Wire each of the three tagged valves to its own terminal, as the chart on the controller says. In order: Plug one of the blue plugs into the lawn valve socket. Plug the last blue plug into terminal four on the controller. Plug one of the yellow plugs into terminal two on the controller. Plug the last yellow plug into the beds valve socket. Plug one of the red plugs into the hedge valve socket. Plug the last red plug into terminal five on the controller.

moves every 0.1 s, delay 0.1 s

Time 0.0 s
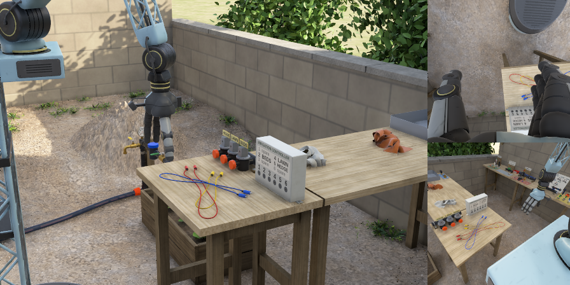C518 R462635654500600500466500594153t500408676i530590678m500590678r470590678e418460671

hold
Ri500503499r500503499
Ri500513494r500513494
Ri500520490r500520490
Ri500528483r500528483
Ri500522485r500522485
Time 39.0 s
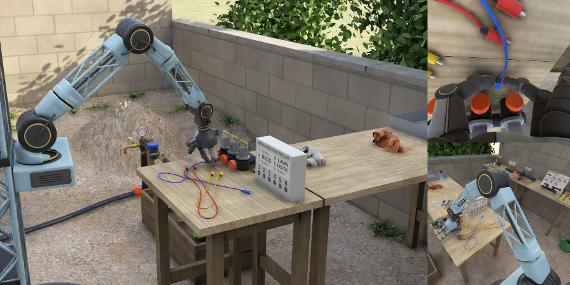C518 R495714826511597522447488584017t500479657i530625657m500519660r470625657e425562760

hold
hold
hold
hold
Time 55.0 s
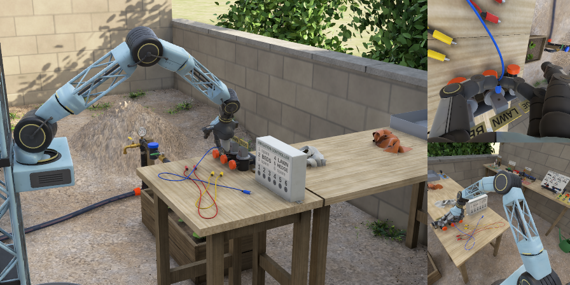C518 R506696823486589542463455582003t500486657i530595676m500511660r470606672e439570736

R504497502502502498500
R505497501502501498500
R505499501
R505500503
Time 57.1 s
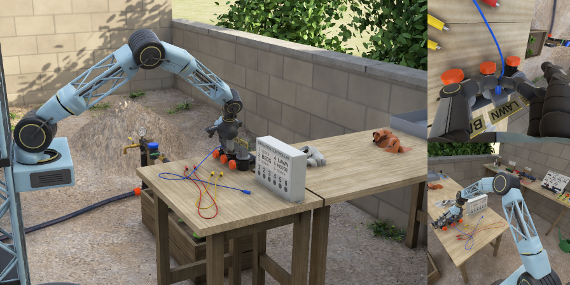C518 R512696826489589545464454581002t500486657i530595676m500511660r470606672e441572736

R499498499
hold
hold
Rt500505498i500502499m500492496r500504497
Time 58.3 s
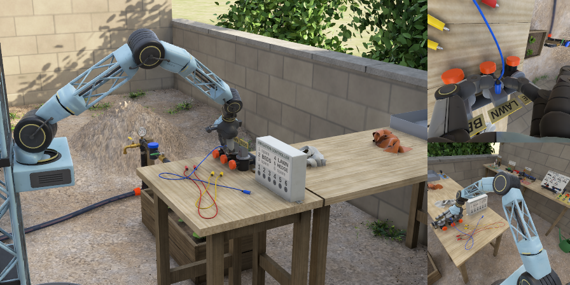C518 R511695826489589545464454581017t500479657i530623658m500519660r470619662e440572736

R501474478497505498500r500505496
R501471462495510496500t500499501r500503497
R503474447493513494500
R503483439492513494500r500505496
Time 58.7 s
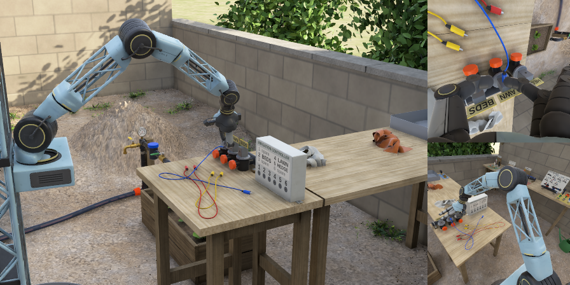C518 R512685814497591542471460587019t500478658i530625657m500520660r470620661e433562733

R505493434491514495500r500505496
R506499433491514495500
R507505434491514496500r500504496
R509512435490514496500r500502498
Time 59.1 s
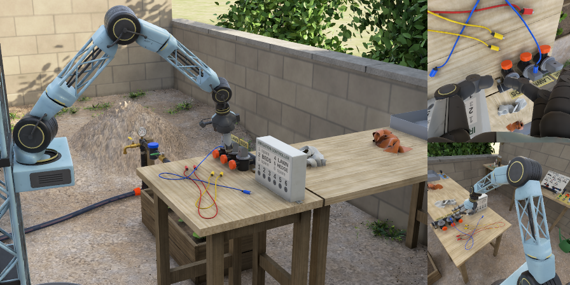C518 R515682786512595530486472595019t500477658i530625657m500520660r470623659e422550728

R511519437490514496500e496497510
R513526441490513497500
R515535449490513498500
R518543457491512498500
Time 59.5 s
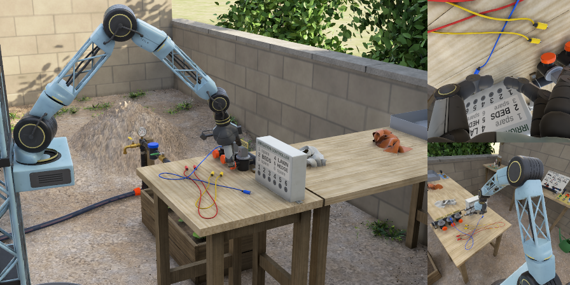C518 R521691760521597514505485599019t500477658i530625657m500520660r470625657e420548729

R518545473493509498500
R517541487495505498500
R512531497497502499500
R507519502
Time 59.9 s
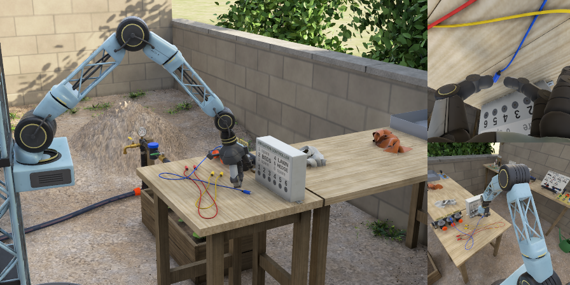C518 R528709749524597503516493598019t500477658i530625657m500520660r470625657e429558735

R503509502
hold
hold
hold
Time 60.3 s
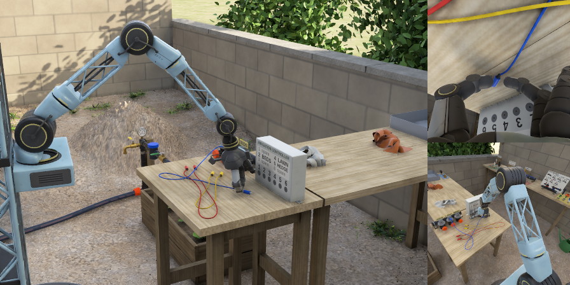C518 R529712750524597502516494598019t500477658i530625657m500520660r470625657e432562736

hold
R502500501501498499500
R503501501503497498500
R502503500503497498500
R501505500501499499500
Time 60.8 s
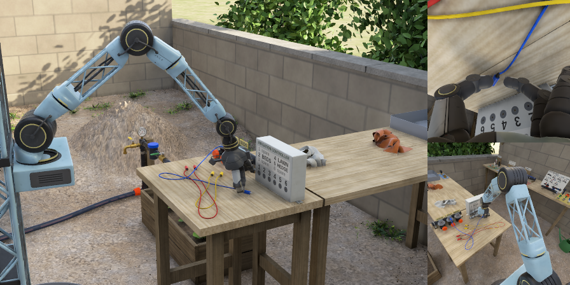C518 R530712750526597505513491599019t500477658i530625657m500520660r470625657e433562734

R500506501
R500506501
R500505500
R500505500
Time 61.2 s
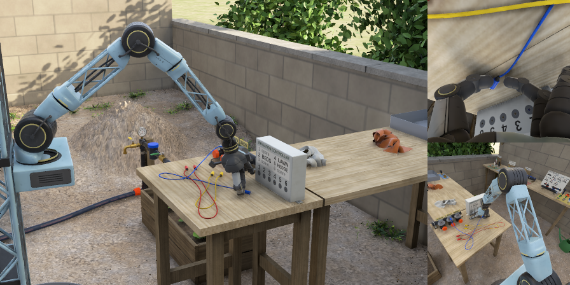C518 R530715750526596506513491599019t500477658i530625657m500520660r470625657e434563733

R499506501
R499506500
R500500500
hold
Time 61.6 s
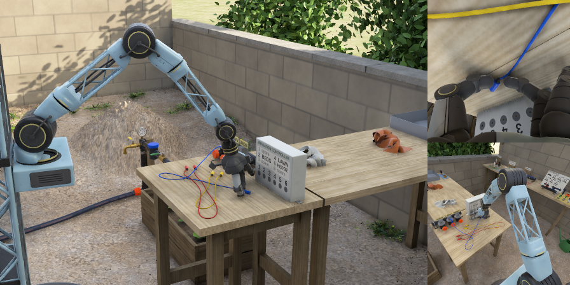C518 R530716750526596505513491599018t500478657i530625657m500520660r470625657e435564733

hold
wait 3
R499500500t500501500m500499500
R499501500t500505500m500495500
hold
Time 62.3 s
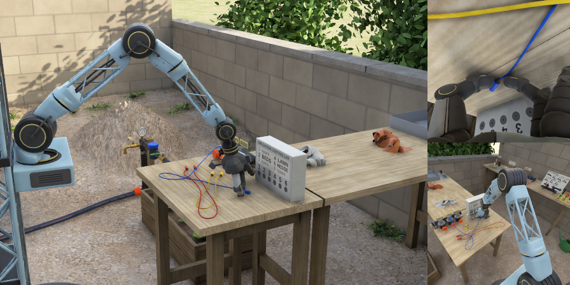C518 R530716750526596506513491599018t500478658i530625657m500519660r470625657e435564733

Rm500495500
Rt500504500m500495500
Rm500495500
Rt500503500m500495500
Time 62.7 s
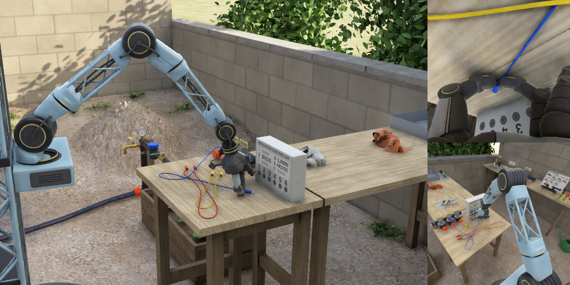C518 R530716750526596506513491599007t500483658i530625657m500513660r470625657e435564733

Rt500501500m500495500
Rt500499500m500495500
Rm500494499
Rm500494499
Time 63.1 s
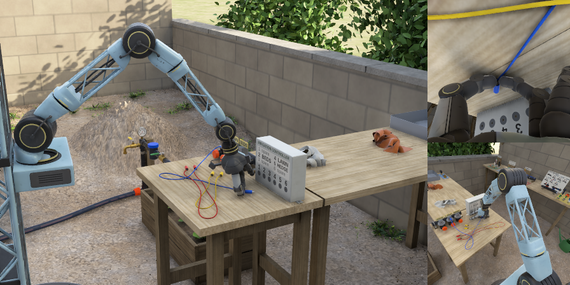C518 R530716750526596506513491599004t500484658i530625657m500511661r470625657e435564733

Rt500501499m500497498
Rt500504498i500498501m500495496r500497503
Rt500505498i500496504m500494496r500493505
Rt500504499i500495504r500493506
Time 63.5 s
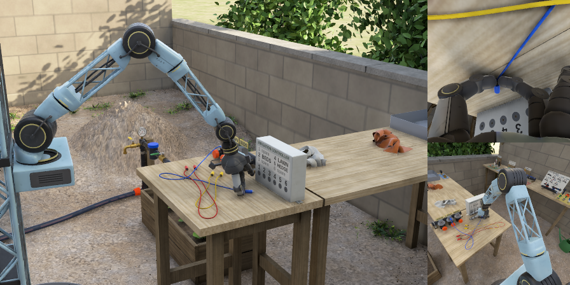C518 R530716750526596506513491599002t500483658i530624658m500508661r470624657e435564733

Ri500492506m500496498r500494505
Ri500493506r500492506
Ri500496503m500497498r500494504
R500499500t500498500i500502498m500503499r500501499
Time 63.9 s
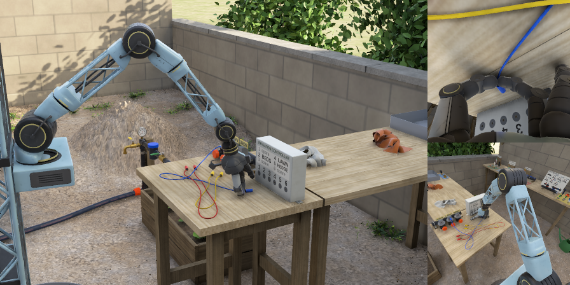C518 R530716750526596506513491599000t500485657i530616664m500507660r470614666e435564733

R500498500t500495501i500505495m500509500r500510492
R500498500t500493501m500511500r500512491
R500497500500496500500i500508494m500510501
R500495500500488500500t500497500i500506495m500505500
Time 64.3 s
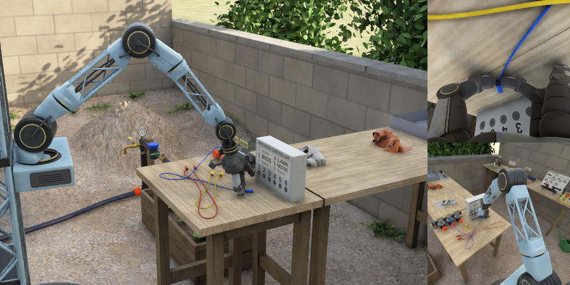C518 R530716750526596506512491599012t500481658i530615665m500516660r470623659e435564733

R500492499500483500500m500502500
R499490499500481500500i500505496
R498491501500485500500
R499495500501493500500
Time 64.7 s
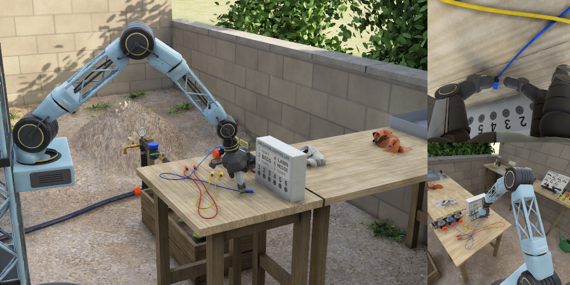C518 R530712750524596511488491599017t500479657i530619662m500519660r470625657e435562724

Ri500505496
hold
R500500500500500500500
R501500500499501500500
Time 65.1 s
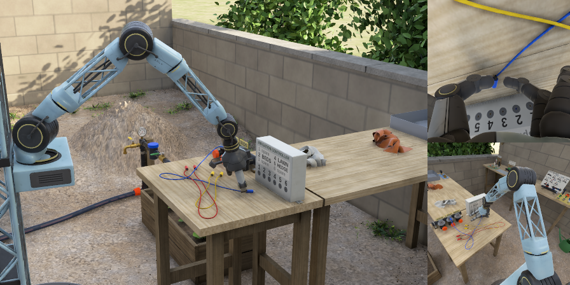C518 R530712750524596513485490598017t500479658i530623658m500519660r470625657e434562721

R503500500499503501500
R505500501499504502500
R507500500498504503500
R506501500498503503500
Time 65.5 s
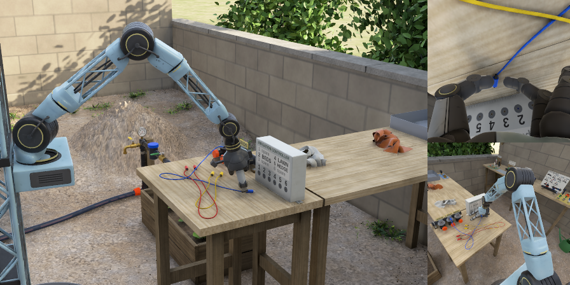C518 R531712750522597511489492599017t500479658i530624657m500519660r470625657e435563723

R503504500499502501500
R501506499
R500506500
R500505500
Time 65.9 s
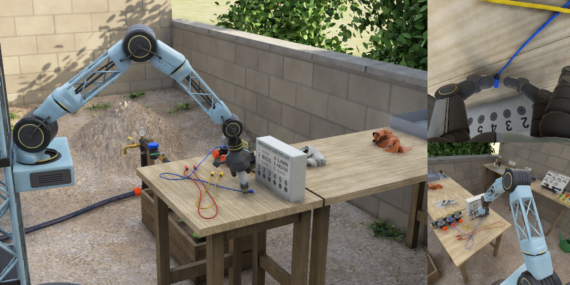C518 R532714750521597509492493599017t500479658i530624657m500519660r470625657e437565726

R499505500
R499506500
R500506500
R500506500
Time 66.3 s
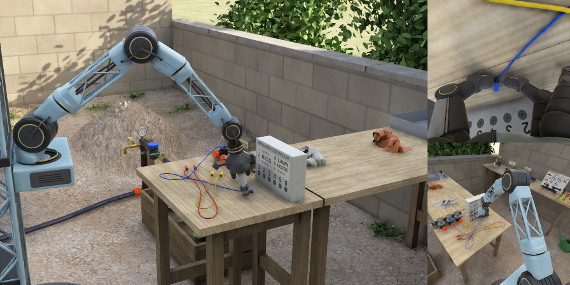C518 R532716750521597509492493599017t500479658i530624657m500519660r470625657e438566726

R500506500
R500499500
Rt500499502
hold
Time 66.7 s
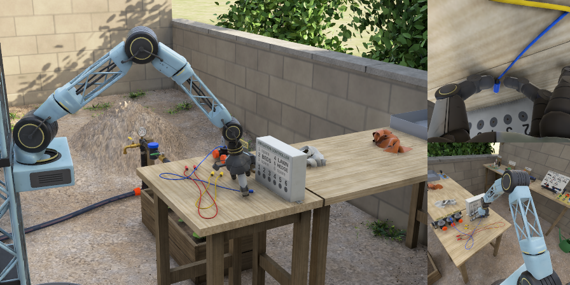C518 R532717750521597508492493599017t500479657i530624657m500519660r470625657e438567726

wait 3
R500501500t500503500m500498500
Rt500505500m500495500
hold
Rt500504500m500495500
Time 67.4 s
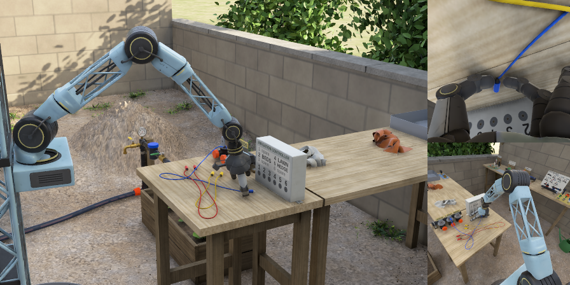C518 R532716750521597509492493599014t500481658i530624657m500518660r470625657e438567726

Rt500503500m500495500
Rt500503500m500495500
Rt500503500m500495500
R500501500t500500499m500498499
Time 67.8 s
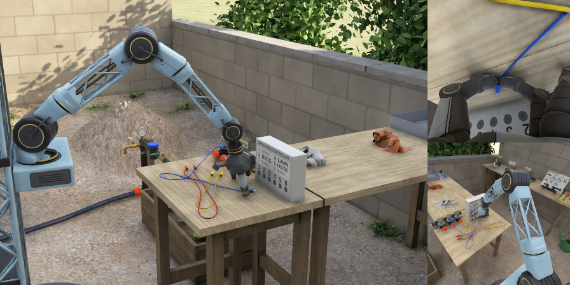C518 R532716750521597509492493599005t500484658i530624657m500512660r470625657e438567726

Rt500503498i500497502m500495497r500498502
Rt500505497i500493506m500491495r500494505
R500500500t500506497i500493506m500490495r500492507
R500493500500499500500t500505498i500492506m500492496r500492506
